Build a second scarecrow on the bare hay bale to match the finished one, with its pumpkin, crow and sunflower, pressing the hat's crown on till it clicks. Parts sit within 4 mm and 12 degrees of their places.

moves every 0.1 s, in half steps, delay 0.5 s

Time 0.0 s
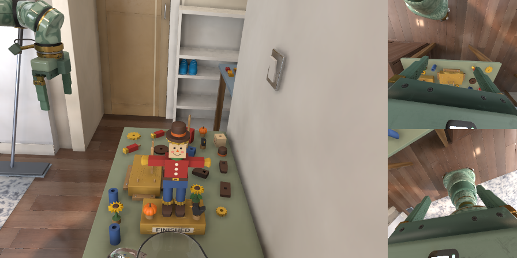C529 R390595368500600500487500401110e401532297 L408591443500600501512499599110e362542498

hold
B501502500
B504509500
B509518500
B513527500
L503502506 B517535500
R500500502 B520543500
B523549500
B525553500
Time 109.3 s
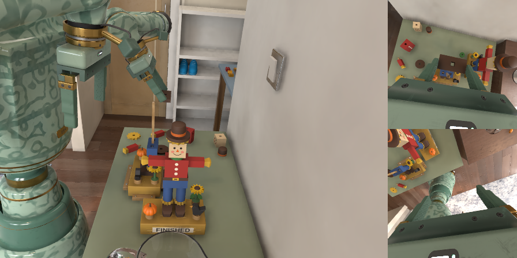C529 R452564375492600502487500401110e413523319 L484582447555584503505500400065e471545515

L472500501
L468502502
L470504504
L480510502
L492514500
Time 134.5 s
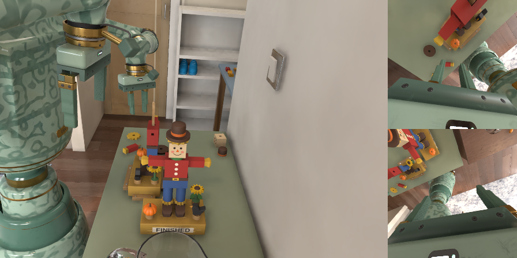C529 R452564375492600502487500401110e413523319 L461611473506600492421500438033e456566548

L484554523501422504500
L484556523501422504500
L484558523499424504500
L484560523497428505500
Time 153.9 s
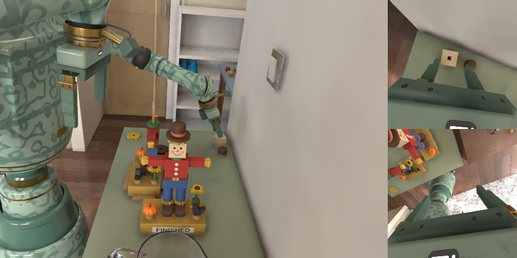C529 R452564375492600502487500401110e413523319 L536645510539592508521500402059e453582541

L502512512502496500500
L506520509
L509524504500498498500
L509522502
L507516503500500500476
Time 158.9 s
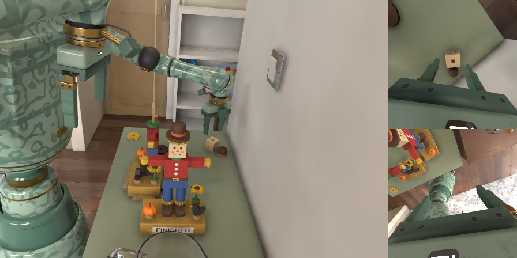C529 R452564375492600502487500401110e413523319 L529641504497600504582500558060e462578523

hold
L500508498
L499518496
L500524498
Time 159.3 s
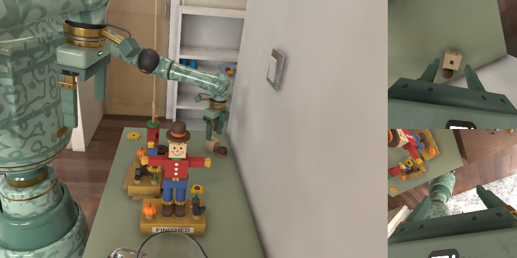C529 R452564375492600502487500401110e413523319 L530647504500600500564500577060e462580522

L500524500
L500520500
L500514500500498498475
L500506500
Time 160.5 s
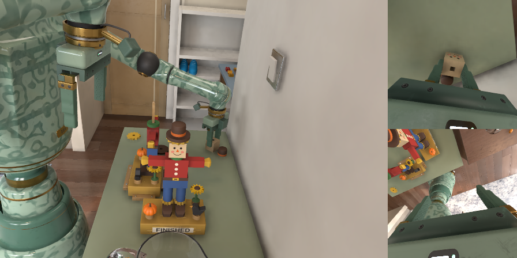C529 R452564375492600502487500401110e413523319 L530654503500600500563500578041e462581518

L453428454498484502500
L442420442498478502500
L437414437498472502500
L437412435500470502500
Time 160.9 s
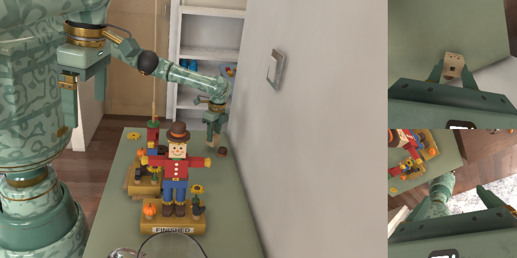C529 R452564375492600502487500401110e413523319 L529646502501600500563500578041e461581522

L441418438500470502500
L454436452499476504500
L467456466499484504500
L481474477500490502500
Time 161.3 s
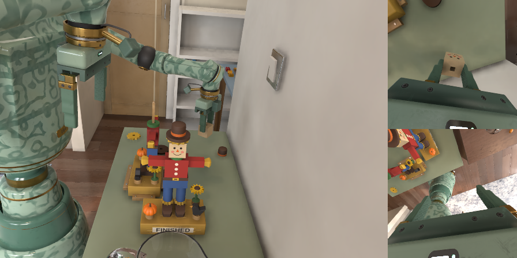C529 R452564375492600502487500401110e413523319 L518627490501600500549500587041e459578532

L489482486500494500500
L486478482498492500500
L479466474498488500500
L464446460500480500500
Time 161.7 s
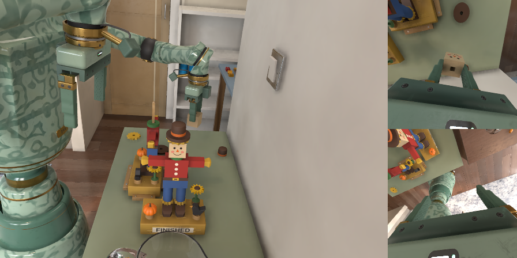C529 R452564375492600502487500401110e413523319 L508613479500600500533500594041e462570533

L451428446500474502500
L441416438500472502500
L437412435500472502500
L439416438500476500500
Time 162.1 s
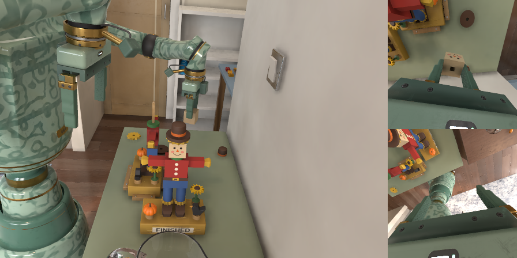C529 R452564375492600501487500401110e413523319 L505609475500600499527500596041e463568533

L447426447500480500500e511432463
L462446462500488502500
L477466476498494502500
L488482488
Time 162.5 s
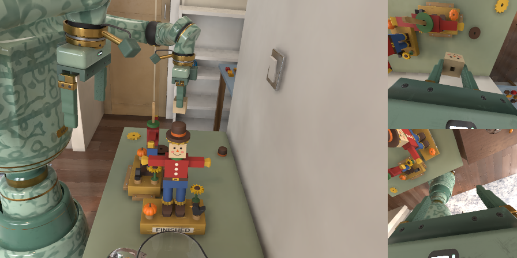C529 R452564375492600501487500401110e413523319 L493591461500600500506500600041e469550527

L495494497
L498500500500500500500
L500500500
L498500498
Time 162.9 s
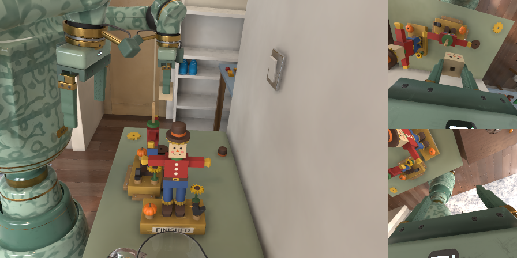C529 R452564375492600502487500401110e413523319 L485579453500600500496500600041e470540522

L488500492
L477500484502500498500
L470502479
L470506479
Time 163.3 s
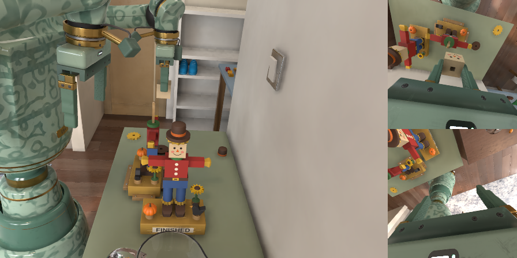C529 R452564375492600502487500401110e413523319 L484578452500600500495500600041e470538521

L479510488
L491514494500498500500
L498516498
L500520500e502522498
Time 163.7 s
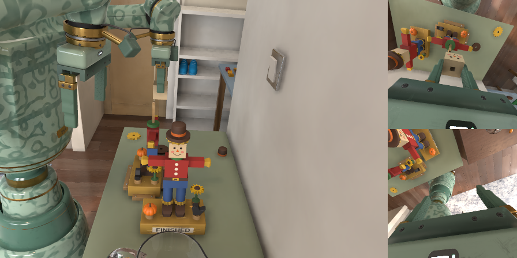C529 R452564375492600502487500401110e413523319 L481578449501600500495500600041e470538519

L500534500e502534500
L500550500e501544504
L500560502500500498500e500550500
L498560500
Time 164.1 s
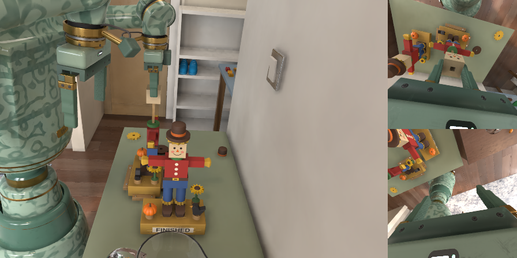C529 R452564375492600502487500401110e413523319 L477581447501600501494499600041e471538517

L498544500
L498522500
L498508500
hold
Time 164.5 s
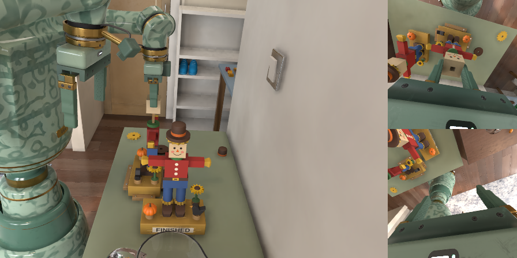C529 R452564375492600502487500401110e413523319 L477590447501600501494499600041e471545517

L500500500
hold
L500500500500500500511
hold
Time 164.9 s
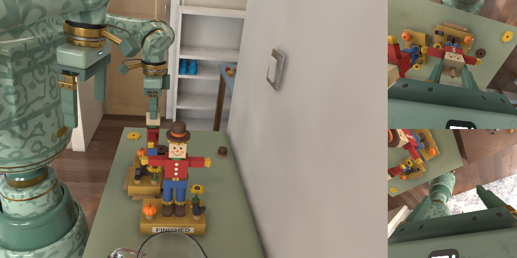C529 R452564375492600502487500401110e413523319 L477599447502600501494499600041e471552517

hold
hold
L498496500
L498486500
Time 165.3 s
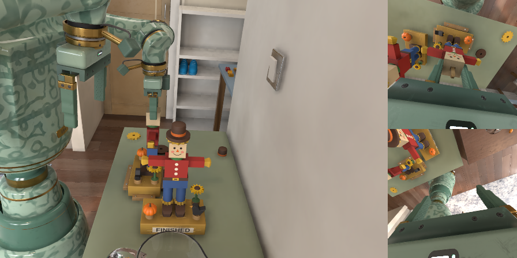C529 R452564375492600502487500401110e413523319 L477599447502600501494499600043e471552517

L498472502
L499456504
L498448511
L499454525
L495464540e492480534
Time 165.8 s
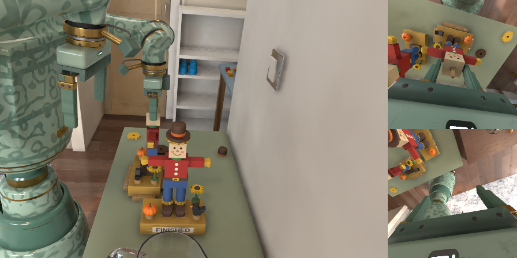C529 R452564375492600502487500401110e413523319 L477598447502600501494499600052e471552517

L493474560e486490554
L491482581e477494574
L485484601
L477486614502502502506
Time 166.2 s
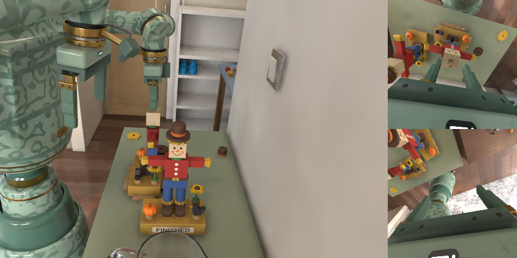C529 R452564375492600502487500401110e413523319 L477589448502600501495500600052e471545518

L469490604501506504500
L467496582501506506507
L471500550501506506500
L477504527
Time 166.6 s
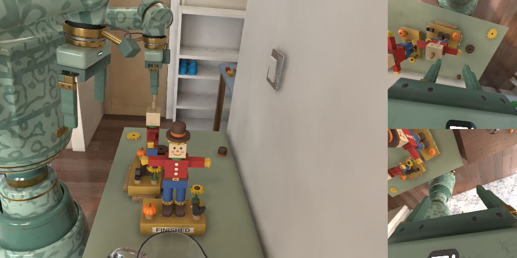C529 R452564375492600502487501401110e413523319 L475583466502600500495500600052e465542536

L480508514501502504500e490512512
L480514514501504504509
L472534524501508506500
L464560533501510508506
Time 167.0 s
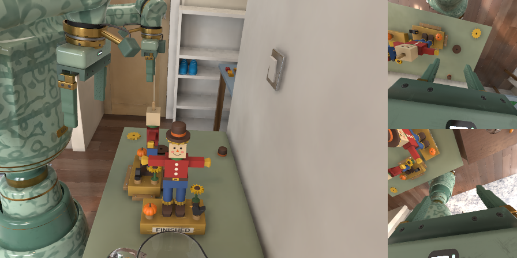C529 R452564376492600502487501401110e413523319 L469582484500600500498500600059e457541551

L465584543500514510500
L469600549500516512500
L473610550500514512500
L474614548500512508500
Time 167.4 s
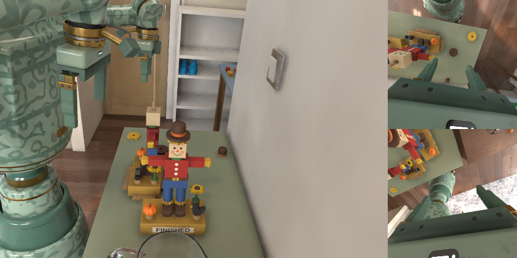C529 R452564375492600502487501401110e413523319 L465585487497600500502500600068e453543556

L479614549
L481614548500502500500
L480616546
L482614544
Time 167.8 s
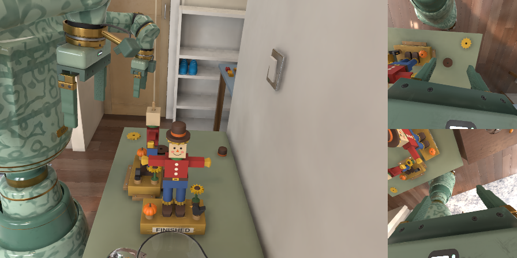C529 R452564375492600502487501401110e413523319 L457604497489599502512500599074e445554564

L485604538
L487590527
L489566516
L493540507
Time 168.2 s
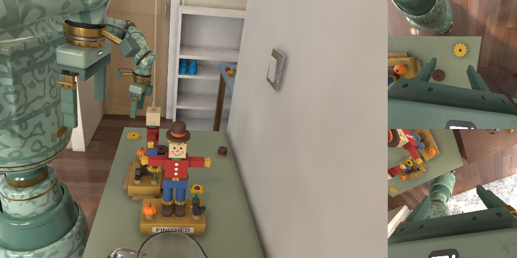C529 R452564375492600502487501401110e413523319 L453630508486599502516500599074e432564571

L498516502
hold
L500498498
hold
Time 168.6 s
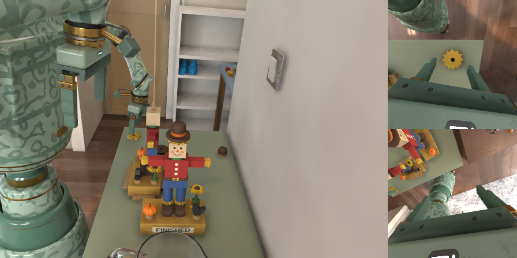C529 R452564375492600502487500401110e413523319 L449654516486599503517500599074e425571572

L500500498
L500504498498498500500
L497510496
L497514496
L498516498500500500475
L498510500
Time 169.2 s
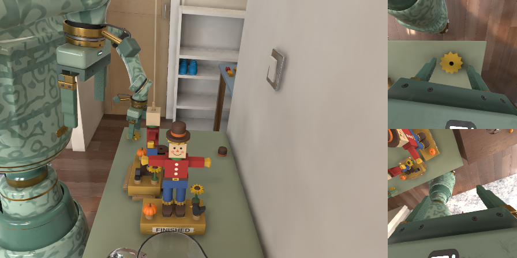C529 R452564375492600502487500401110e413523319 L449656516486599503516500599074e425572572

hold
hold
L498496500
L498486500500500500495
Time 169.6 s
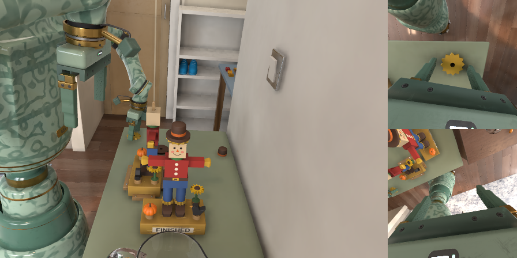C529 R452564375492600502487500401110e413523319 L449658515486599502515500599074e425573571

L502470500
L505454495500502500500
L506444489500504500500
L508456488500504500500
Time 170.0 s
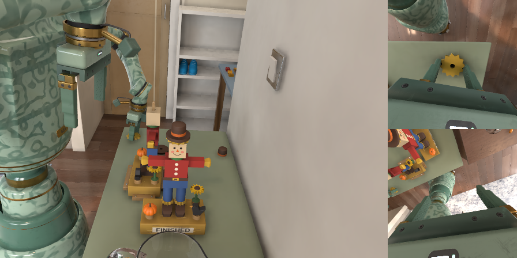C529 R452564375492600502487500401110e413523319 L448659515486599502516500599053e425574571

L508474490
L506484491500502500500
L508484488500504500500
L514472479500506500500
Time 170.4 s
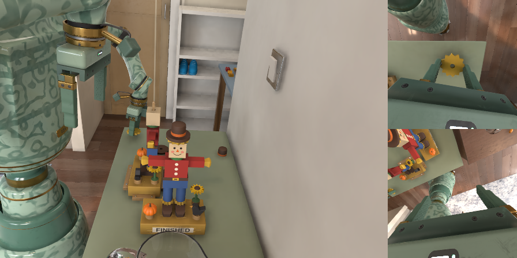C529 R452564375492600502487500401110e413523319 L449652515486599502516501599053e425571572

L522454467500510500500
L534434453500516500500
L540418443502520500500
L542416441502522500500
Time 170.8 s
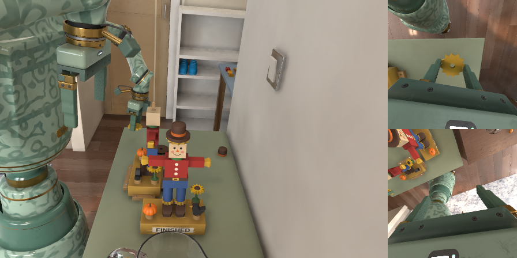C529 R452564375492600501487500401110e413523319 L451646512487599502519500598053e426569572

L540422443500522500500
L532438455500518500500
L521458470500512500500
L511476484500508500500
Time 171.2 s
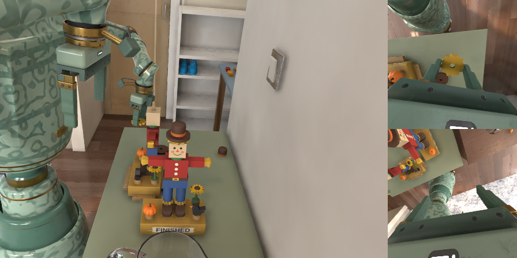C529 R452564375492600501487500401110e413523319 L457634504487599503528501596053e433569568

L508486490
L510480486500506500500
L516468477500510500500
L525448463500516500500
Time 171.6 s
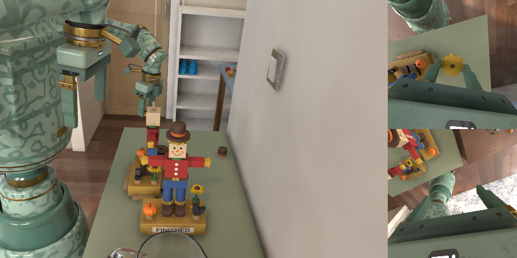C529 R452564375492600501487500401110e413523319 L465619493488599505542500591053e447565558

L535430451500520500500e549464446
L544416441502522500500e553452435
L545412436502522500500e549442427
L542416441500518500500
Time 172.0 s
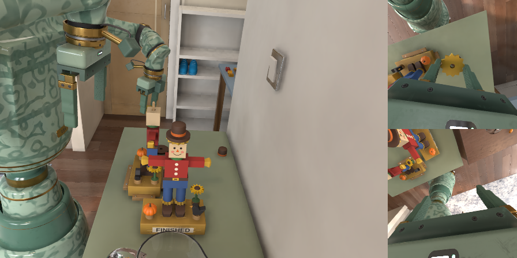C529 R452564376492600501487500401110e413523319 L467614489488599506547500588053e451563555

L533428451500514500500
L524448465500510498500
L514468479
L506486491
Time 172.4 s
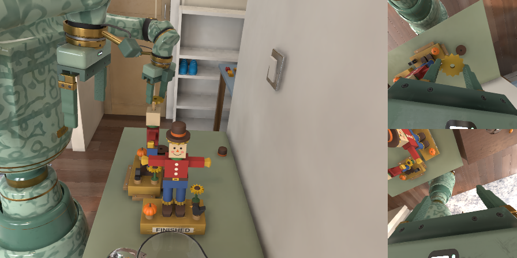C529 R452564375492600501487500401110e413523319 L476598478489599508560500580053e461555544

L502496498
hold
hold
L496500489
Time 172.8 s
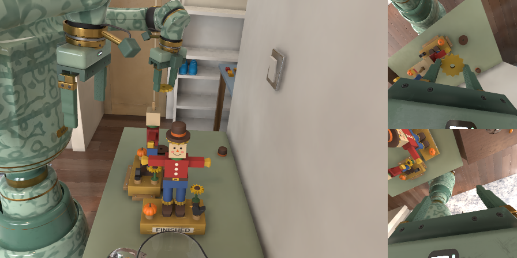C529 R452564375492600501487500401110e413523319 L483584468490599509567500574053e468542530

L491500473
L486500460
L482500450498500500500e512504455
L481502445
L482502446
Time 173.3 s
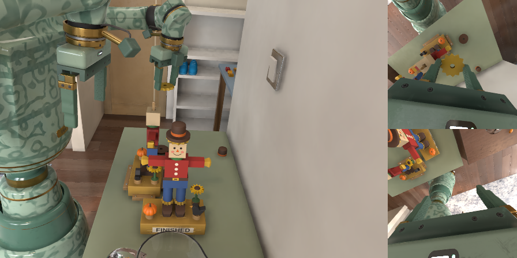C529 R452564375492600502487500401110e413523319 L483583467490599509567500574053e468542530

L483502452
L487504462
L492508477
L496512491
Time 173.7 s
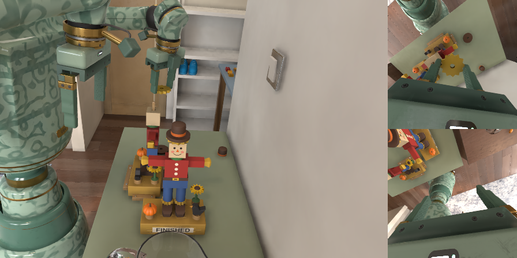C529 R452564375492600502487500401110e413523319 L480583459490599509567500574053e470541523

L497514496
L498516498
L500524500e500528500
L500530500
